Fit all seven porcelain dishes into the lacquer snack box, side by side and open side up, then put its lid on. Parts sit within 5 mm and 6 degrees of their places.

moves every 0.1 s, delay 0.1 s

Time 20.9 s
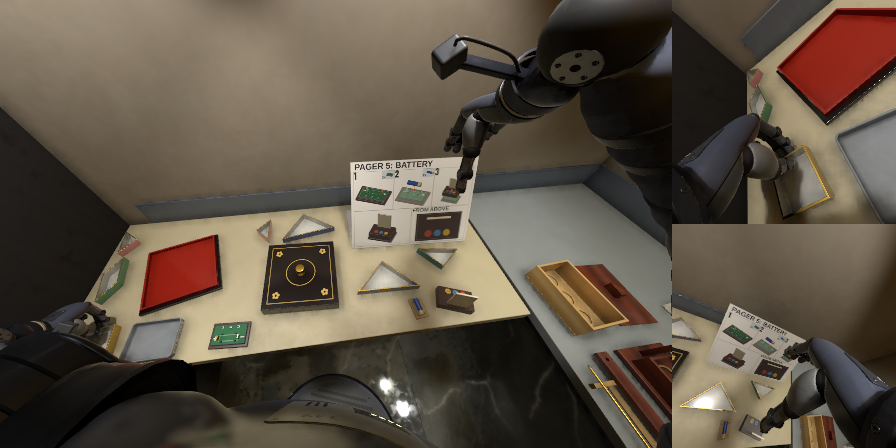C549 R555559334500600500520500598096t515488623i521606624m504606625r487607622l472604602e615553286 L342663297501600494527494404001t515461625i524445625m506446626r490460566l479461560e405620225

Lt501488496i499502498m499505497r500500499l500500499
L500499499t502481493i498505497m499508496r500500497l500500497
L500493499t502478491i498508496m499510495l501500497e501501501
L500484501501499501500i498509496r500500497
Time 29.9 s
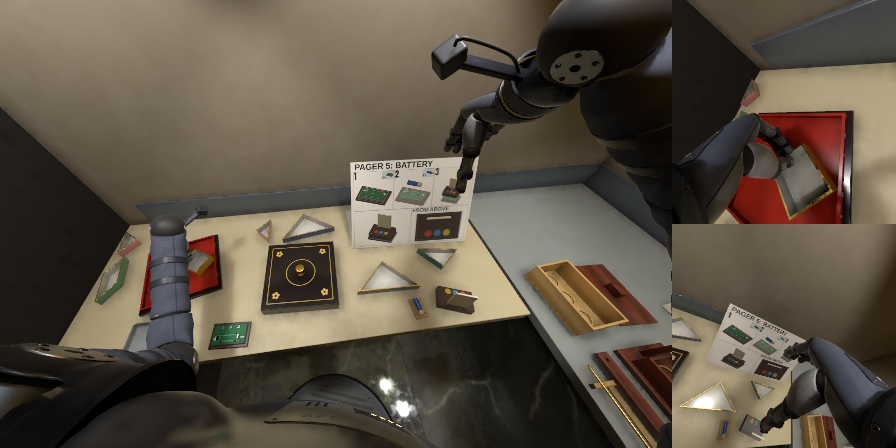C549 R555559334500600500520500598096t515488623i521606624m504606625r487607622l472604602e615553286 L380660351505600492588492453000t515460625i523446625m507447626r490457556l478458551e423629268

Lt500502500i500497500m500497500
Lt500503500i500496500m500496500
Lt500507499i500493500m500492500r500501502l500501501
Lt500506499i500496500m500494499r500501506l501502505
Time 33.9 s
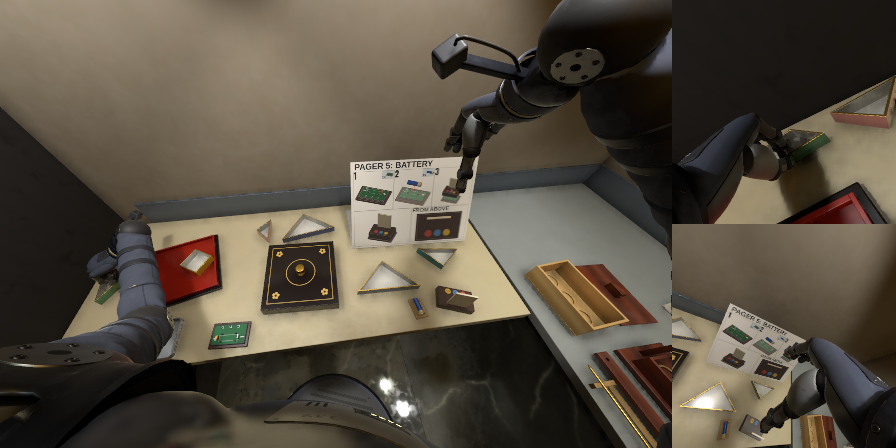C549 R555558334500600500520500598096t515488623i521606624m504606625r487607622l472604602e615553286 L330663337479598493591522534000t515460624i524447625m506447625r490460565l478461558e410618282

L500488500i497510496m499509495r500500497
L502478500500504500500r500500497l501499498
L507468502500512500500r500500497l501499498
L513468505500519500500r500500497l500500498
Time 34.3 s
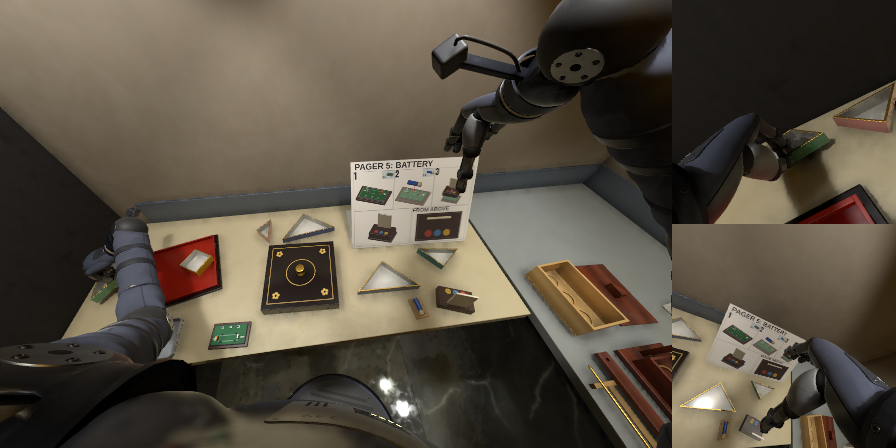C549 R555558334500600500520500598096t515488623i521606624m504606625r487607622l472604602e615552286 L331657337479598494593522530000t515460624i523447625m506447625r490460561l479460555e410619278

L519475507500525500500l500500498
L523484509500529500500r500499497l500500498
L525490510500530500500e498508467
L526493511500529500500l500499498e495505468
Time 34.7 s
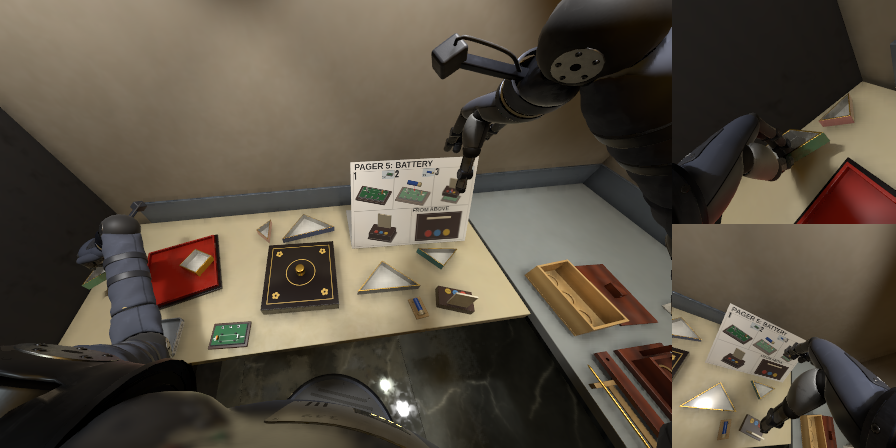C549 R555558334500600500520500598096t515488623i521606624m504606625r487607622l472604602e615552286 L340647341478598502597522491000t515460624i523447625m506447625r490459558l479460553e410624265

L526496511500529500500
L526499511500530500500r499499499
L526500511501530500500
L525501511501530499500
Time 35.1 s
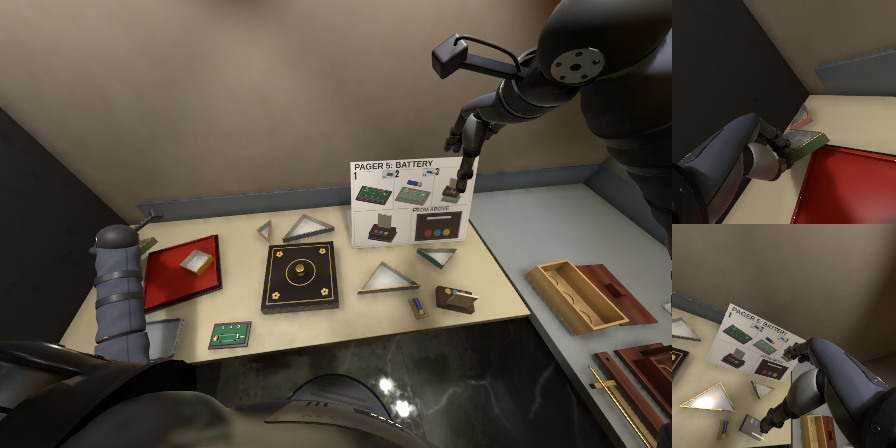C549 R555558334500600500520500598096t515488623i521606624m504606625r487607622l472604602e615552286 L351646346481597511583522449000t515460624i523447625m506447625r490458557l478459551e407625253

L524502511500530499500r500499499l500499500
L522504511500528500500
L519507509501526499500
L514509506501521499500
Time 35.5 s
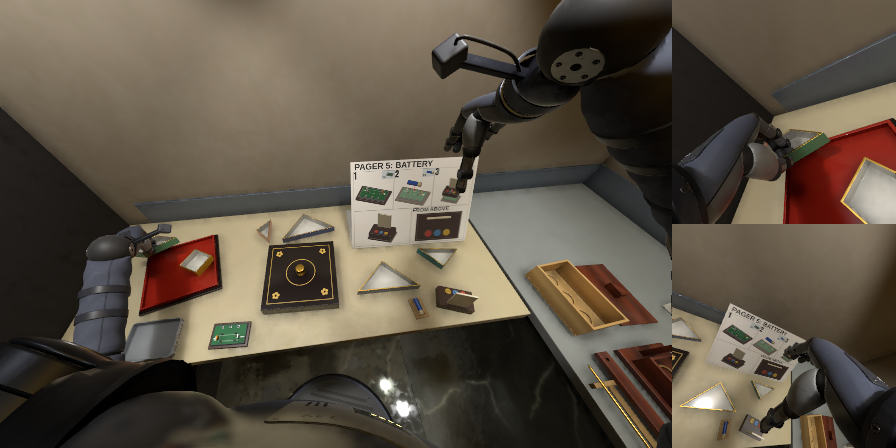C549 R555558334500600500520500598096t515488623i521606624m504606625r487607622l472604602e615552286 L362647351487598518553522418000t515460624i523447625m506447625r490457556l478458551e400620245

L508510504500514499500
L503508502500508499500
L500503501501504500500
L500500500501501500500
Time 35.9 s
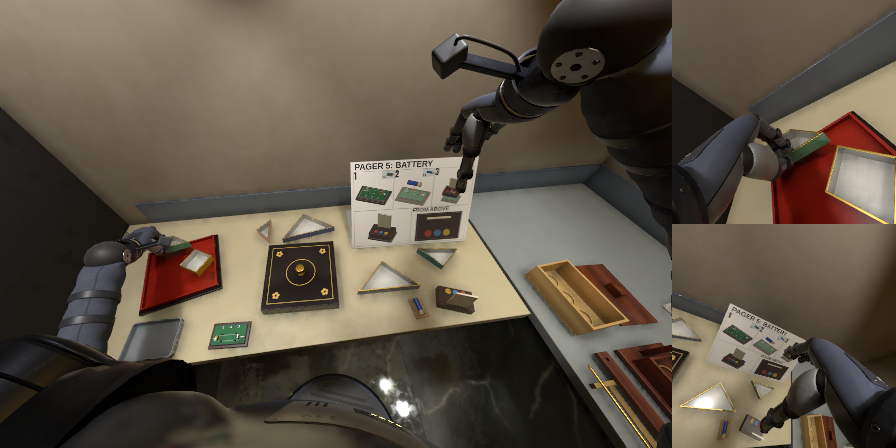C549 R555558334500600500520500598096t515488623i521606624m504606625r487607622l472604602e615552286 L366651352492598520538521410000t515460624i523447625m506447625r490457556l478458551e396617243

hold
hold
L501500501
L502501501500500499500
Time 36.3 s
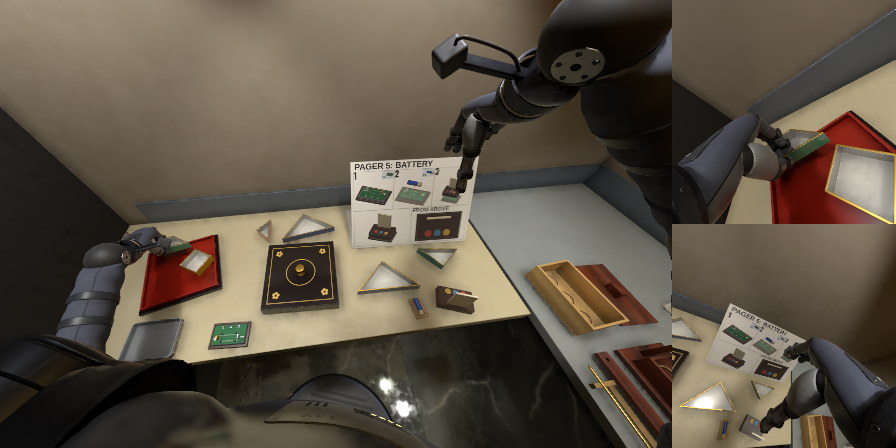C549 R555558334500600500520500598096t515488623i521606624m504606625r487607622l472604602e615552286 L366651353492598521537522410000t515460624i523447625m506447625r490457556l478458551e396617243

L502501501500500498500
L502501501
L501504500
L501507499
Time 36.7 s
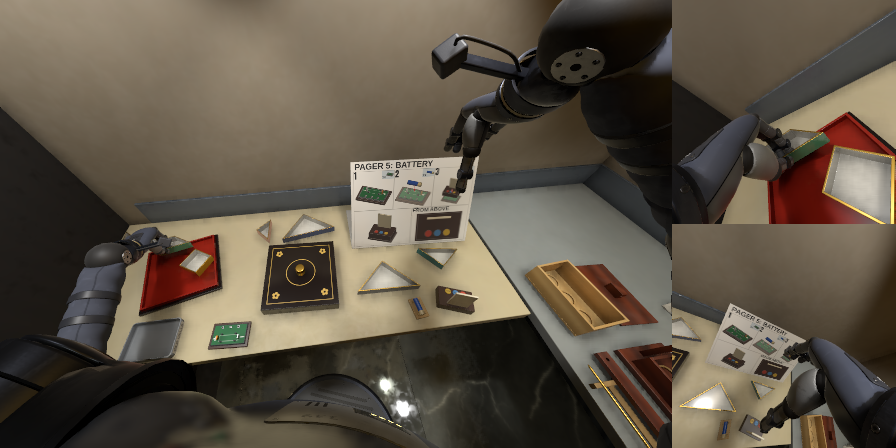C549 R555558334500600500520500598096t515488623i521606624m504606625r487607622l472604602e615552286 L367652353494598521537521410000t515460624i523447625m506447625r490457556l478458551e397617243

L500508500
L500506500
L501504498
L501503497
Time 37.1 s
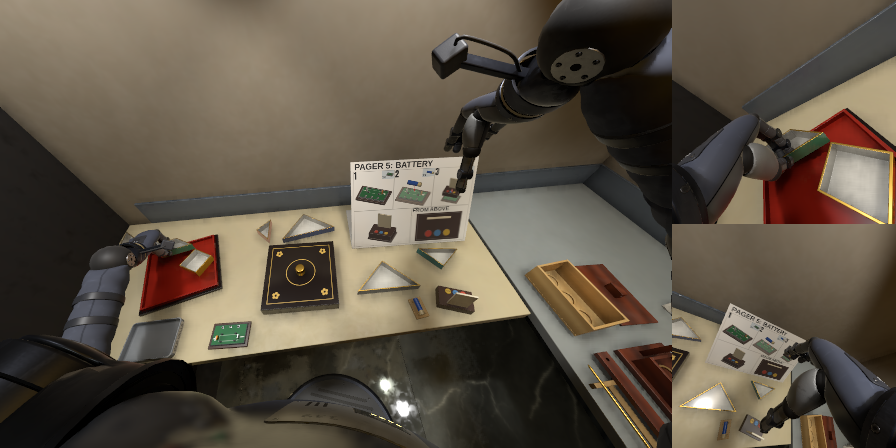C549 R555558334500600500520500598096t515488623i521606624m504606625r487607622l472604602e615552286 L367655353494598521537521410000t515460624i523447625m506447625r490457556l478458551e397618243

L501503498
L501504499
L500505500
L499506500
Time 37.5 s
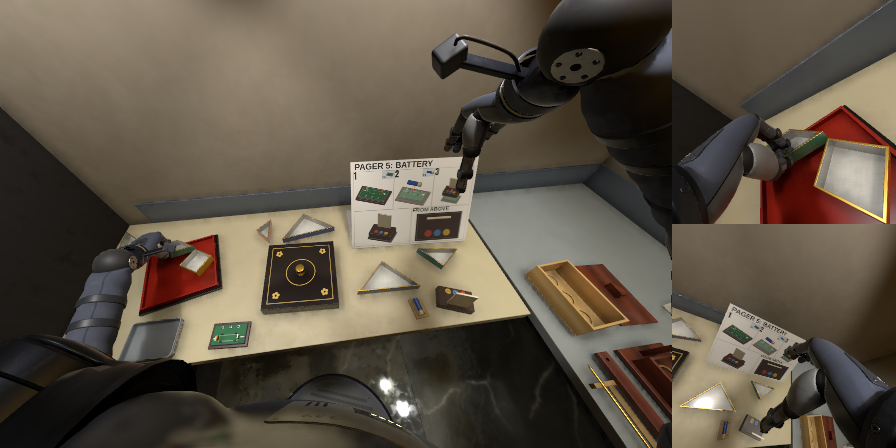C549 R555558334500600500520500598096t515488623i521606624m504606625r487607622l472604602e615552286 L367657352494598521537521410000t515460624i523447626m506447625r490457556l478458551e398618243

L498505501
L497504501
L498503501
L499504500t502486495i498508497m500506497
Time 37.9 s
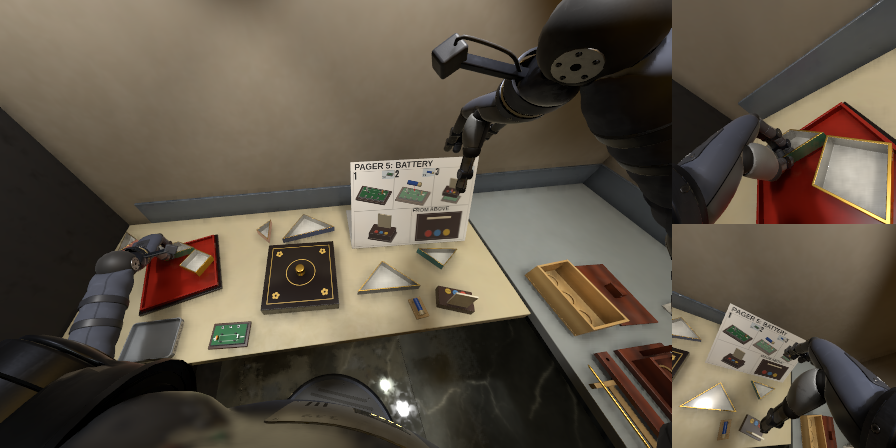C549 R555558334500600500520500598096t515488623i521606624m504606625r487607622l472604602e615552286 L366659353494598520537521410000t515460624i523447626m506447625r490457556l478458551e398618243

L500502500t501495498i499503499m500502499
Lt500501500i500499500m500499500
Lt500502500i500498500m500498500
Lt500503500i500497500m500497500
